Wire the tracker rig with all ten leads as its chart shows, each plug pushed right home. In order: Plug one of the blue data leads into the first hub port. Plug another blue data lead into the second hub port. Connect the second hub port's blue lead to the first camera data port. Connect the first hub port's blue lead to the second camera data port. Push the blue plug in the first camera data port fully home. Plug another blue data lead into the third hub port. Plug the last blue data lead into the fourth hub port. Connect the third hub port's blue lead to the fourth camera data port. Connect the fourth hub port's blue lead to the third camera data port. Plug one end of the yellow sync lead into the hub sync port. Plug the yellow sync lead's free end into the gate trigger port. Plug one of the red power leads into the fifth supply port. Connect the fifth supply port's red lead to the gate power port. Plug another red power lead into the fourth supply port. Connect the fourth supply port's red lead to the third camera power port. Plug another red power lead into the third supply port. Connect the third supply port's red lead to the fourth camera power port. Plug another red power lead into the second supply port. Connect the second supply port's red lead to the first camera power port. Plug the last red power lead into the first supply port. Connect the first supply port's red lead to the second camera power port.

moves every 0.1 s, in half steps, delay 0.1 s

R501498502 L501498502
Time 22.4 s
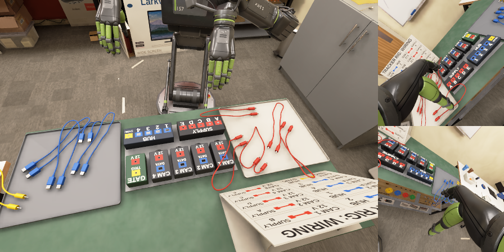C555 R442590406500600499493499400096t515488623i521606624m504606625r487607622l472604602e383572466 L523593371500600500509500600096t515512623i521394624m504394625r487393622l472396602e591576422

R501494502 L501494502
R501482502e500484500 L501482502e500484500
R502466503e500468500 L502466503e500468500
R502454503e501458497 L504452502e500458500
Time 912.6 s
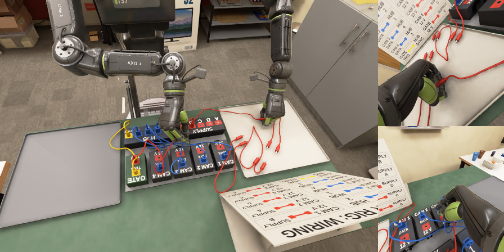C555 R504616320546583468445498416000t510545622i521550625m506544568r490542560l479540554e419580367 L589653366500600499505501600003t518468606i519445608m506455563r490458556l478458550e584558450

Lt500505501i499496500
Lt499508499i499489499m500500502r500501502l500501501
Lt499510501i498487499m500501506r500503503l501503503
Lt499506500i499491500r500502506l500501504
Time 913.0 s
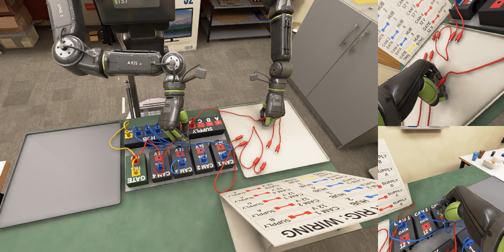C555 R504616320546583468445498416000t510545622i521549625m506544568r490542560l479540554e419580367 L589653366500600499505501600013t517474606i518437608m506455564r490458557l478459551e584558450

Lt500499500i499497500m500500506l500501503
Lm500500506r500500503l500500505
L496492500r500500502
L496484500r500500502l501500504
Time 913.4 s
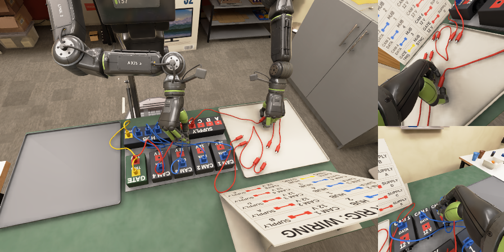C555 R504616320546583468445498416000t510545622i521549625m506544568r490542560l479540554e419580367 L589653366500600499505501600018t517476607i517431608m506456571r490460562l478460555e584558450

L497474502t500499500m500500501r500500502
L497464502m500500501r500500502
L497454502r500500502
L497452502
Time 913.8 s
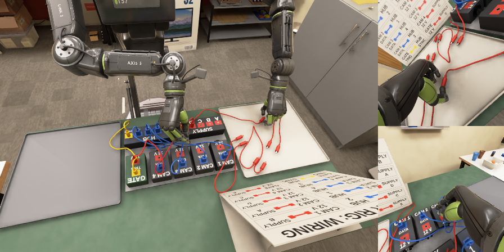C555 R504616320546583468445498416000t510545622i521549625m506544568r490542560l479540554e419580367 L589648366500600499505501600016t517475606i517431608m506456574r490460564l479461559e585556452

L497462502
L498476501
L497488502
hold
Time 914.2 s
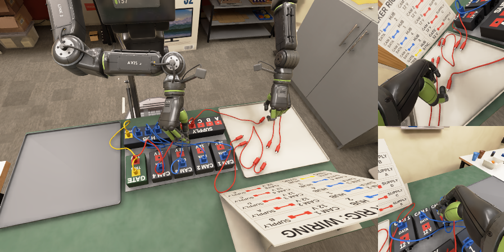C555 R504616320546583468445498416000t510545622i521549625m506544568r490542560l479540554e419580367 L589641366500600499505501600016t517475606i517431608m506456574r490460566l479460559e585554455

hold
L501496483499496498500t500499500i500502500
L505494462501490497500t500498499i500503499m500500499
L508492441501484494500t500500499i500501500m499500500
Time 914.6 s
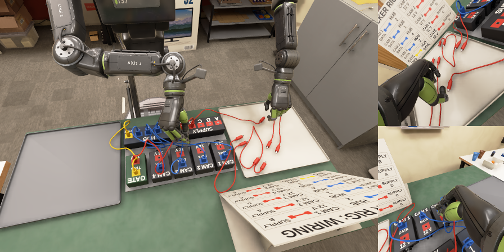C555 R504616320546583468445498416000t510545622i521549625m506544568r490542560l479540554e419580367 L589641365500600499504501600015t517474606i517432608m506456574r490460566l479460559e585554454

L510490433499476491500t500499500m500500501e491500433
L507490444501470490500m500500501
L504486460502468487500
Rt503501501 L502486480502466487500
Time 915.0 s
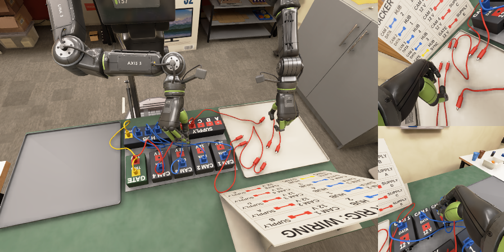C555 R504616320546583468445499416000t510545622i521549625m506544568r490542560l479540554e419580367 L592639352505600501488500599013t517473606i517433608m506457575r490460566l479460559e584554442

L499486491502464487500
L497488507503464489500
Rt502500500 L493490519503464489500
L492490529504464491500
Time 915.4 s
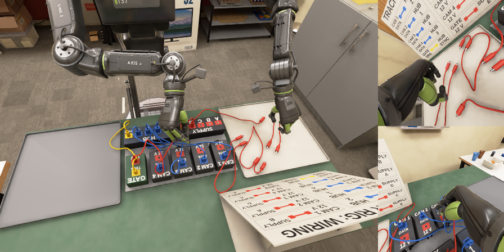C555 R504616320546583468445498416000t510546623i521550625m506544568r490542560l479540554e419580367 L592637349513599506462500593013t517473606i517433608m506457575r490460566l479460559e583555438

L489488535504464491500
L487488551506464491500
L485492563507466493500
L487494560506474494500
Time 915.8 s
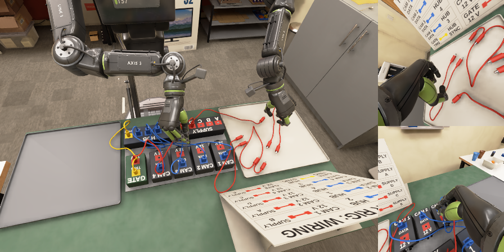C555 R504616320546583468445499416000t510545623i521550625m506544568r490542560l479540554e419580367 L591635358517598513438500579013t517473606i517433608m506457575r490460566l479460559e583555440

L489494547504484495500
L492496526502492499500
hold
hold
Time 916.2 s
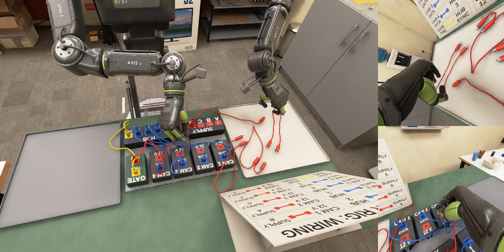C555 R504616320546583468445498416000t510545623i521550625m506544568r490542560l479540554e420580367 L589634368518597517428501569013t517473606i517433608m506457575r490460566l479460559e584555443

hold
L496502500504500495500
L496508500509500492500e494502475
L494520499513500487500e489508460
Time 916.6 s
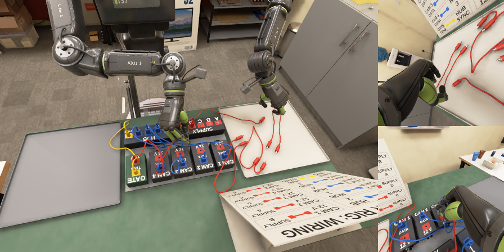C555 R504616320546583468445498416000t510545623i521550625m506544568r490542560l479540554e420580367 L589635368519596519428501569013t517473606i517433608m506457575r490460566l479460559e583555442

L493528497519500481500e482514445
L492534498522500479500
L492534498523500476500
L492534498523500476500
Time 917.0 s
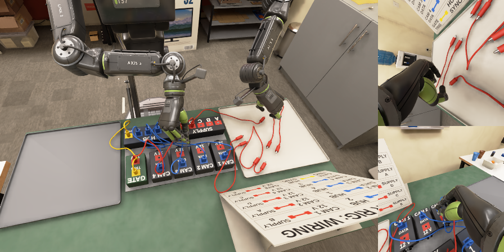C555 R504616320546583468445498416000t510545623i521550625m506544568r490542560l479540554e420580367 L588641367530590532428500569013t517473606i517433608m506457575r490460566l479460559e580558432

L492532498521500480500
L493526500514500484500
L494522501510500489500
L497518502
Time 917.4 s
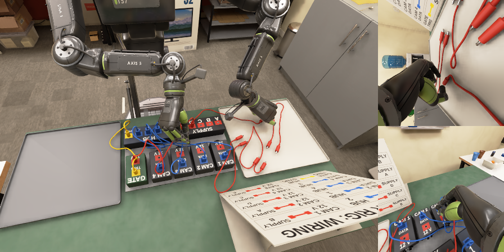C555 R504616320546583468445499416000t510545623i521550625m506544568r490542560l479540554e420580367 L587649367543578545428500569013t517473606i517433608m506457575r490460566l479460559e573565420

L498516501
L498510501
L498504501
hold
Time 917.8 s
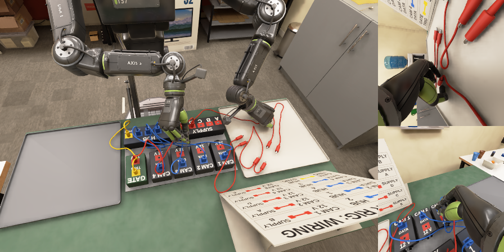C555 R504616320546583468445498416000t510545623i521550625m506544568r490542560l479540554e420580367 L587652367544577546428500569013t517473606i517433608m506457575r490460566l479460559e572567419

hold
Lt501495500i501505500
hold
hold
Lt500498500i501505500
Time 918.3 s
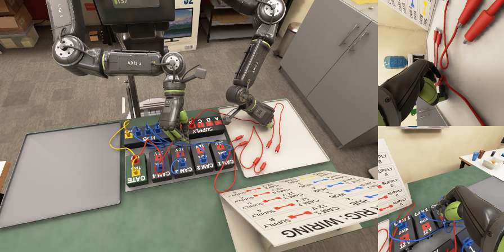C555 R504616320546583468445498416000t510545623i521550625m506544568r490542560l479540554e420580367 L588652367544577546428500569009t518470606i518435608m506457575r490460566l479460559e572567419

Li501505500
Lt500503500i501505500
Lt500504500i500506499
Li500506499
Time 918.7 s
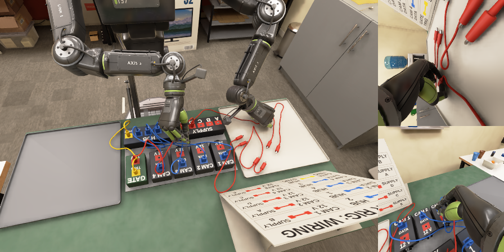C555 R504616320546583468445498416000t510545623i521550625m506544568r490542560l479540554e420580367 L588652367544577546428501569006t518469606i518439608m506457575r490460566l479460559e572567419

Li501505500
Li501505500
Li501505500
Li500506499
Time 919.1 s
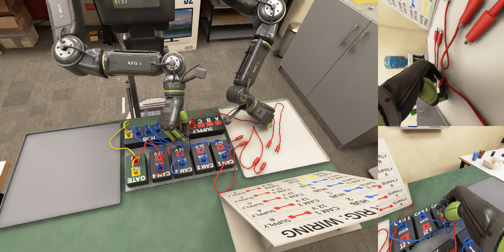C555 R504616320546583468445498416000t510545623i521550625m506544568r490542560l479540554e420580367 L588652367544577546428501569006t518472606i519444608m506457575r490460566l479460559e572567419

Lt500499500i500502499
Lt500496499i500503498m500500498r500500499l500500499
Lt500495499m500500497r500500497l500500497
Li501504498m500500497
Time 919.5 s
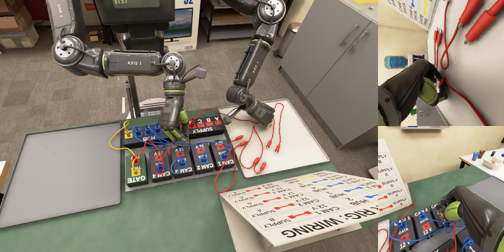C555 R504616320546583468445498416000t510545623i521550625m506544568r490542560l479540554e420580367 L588652367544577546428500569004t517470606i519445608m506456574r490460565l479460559e572567419

Lm500500497r500500497
Lm500500497r500500497l501499498
Lm500500497l501499498
Lm500500497r500500497l500499498
L499502503
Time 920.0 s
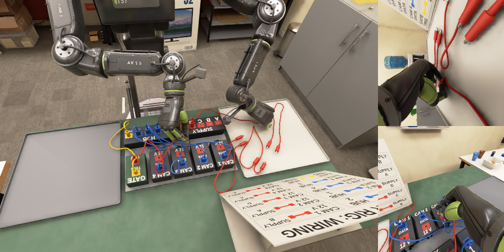C555 R504616320546583468445498416000t510545623i521550625m506544568r490542560l479540554e420580367 L587652367544577546428500569003t517468607i519445608m506456568r490460560l479459555e572567419

L501502506502500499500m500500497r500499498l500500498
L505502511503500498500
L511502517
L515500524504500495500m500499498r499499499l500499499
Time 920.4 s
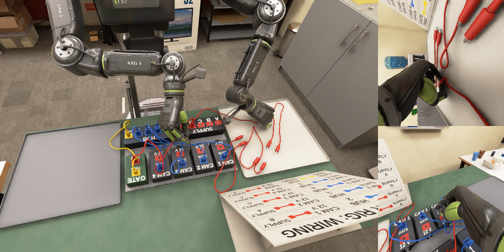C555 R504616320546583468445499416000t510545623i521550625m506544568r490542560l479540554e420580367 L588652368545576547428500569003t518468607i519445608m506456566r490459558l479459553e572566419

L516500526506500494500
L515500524507500493500
L515500524509500492500
L514500522508500490500
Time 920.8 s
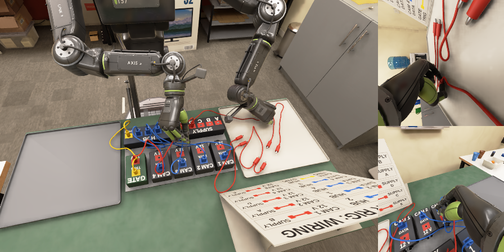C555 R504616320546583468445498416000t510545623i521550625m506544568r490542560l479540554e420580367 L591652372548572550428500569003t518468607i519445608m506455564r490459557l478458552e573567420

L514500522510498489500e495502491
L512500519509498492500
L509500515507500493500
L505500511
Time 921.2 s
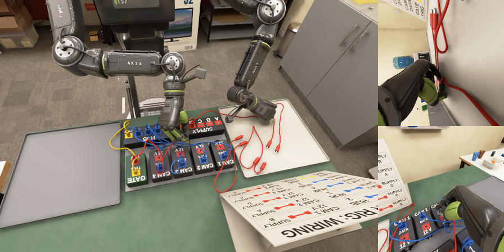C555 R504616320546583468445499416000t510545623i521550625m506544568r490542560l479540554e420580367 L594652376552566554428500569003t518468607i519445608m506455564r490459557l478458552e572567420

hold
hold
Rt501499500 Lt501495497i501508496m500500501r500499500
Lt501490494i502512493
L500498504t502488493i503514492m500500499
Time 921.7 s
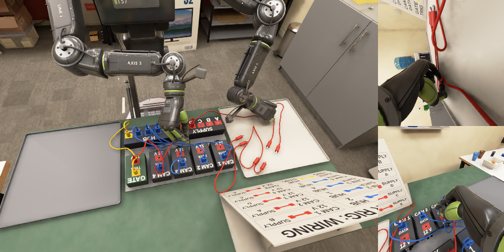C555 R504616320546583468445499416000t510545622i521549625m506544568r490542560l479540554e420580367 L594652376553565555428500569003t518468607i519444608m506455564r490458557l478458552e572567420

Rt502500500 L500496504i503515491r500499499l500500499
L500488504
L500478504
L498468501t499492494i502511494r500499499
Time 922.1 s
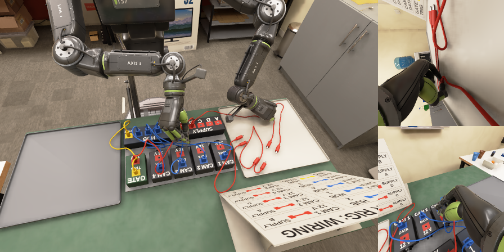C555 R504616320546583468445498416000t510545622i521549625m506544568r490542560l479540554e420580367 L594651377553565555428500569003t519468607i519445608m506455563r490457557l478458551e573566420

L498464501t498496496i501507496m500499499
L498468501
L498476501
hold
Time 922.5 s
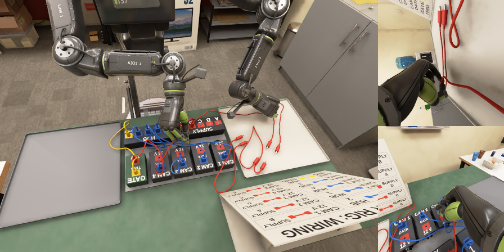C555 R504616320546583468445498416000t510545622i521549625m506544568r490542560l479540554e420580367 L595644377553565555428500569003t519468607i519444608m506454562r490456556l478458551e575563423

hold
hold
R496486500500498500500t502498500i501501500l500500501 L494484490
R491474496499494503500t502491501i500507501m500499503r500500502l500500502 L490468476497498502500
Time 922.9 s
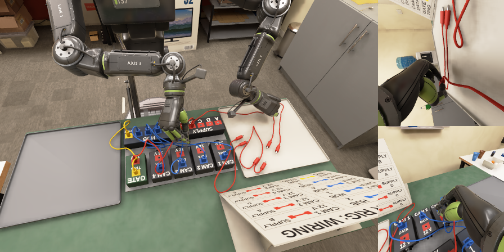C555 R504616320546583469445499416000t510545622i521549625m506544568r490542560l479540554e419580367 L595643377553565555428500569003t518468607i519444608m506454562r490456556l478458551e575562422

R483472487501488506500t501484502i499515502m500499505l501498503 L484446458494498506500
R473478479503480508500t501483502i498518501m500500505r500500502l501498503 L480430444491498508500e496468482
R467486473502472511500t501489501r500500502l500499503 L477420437491498508500e491466475
R463492471501468513500i499506499m500500502r500500502 L478418434491498508500e490470476
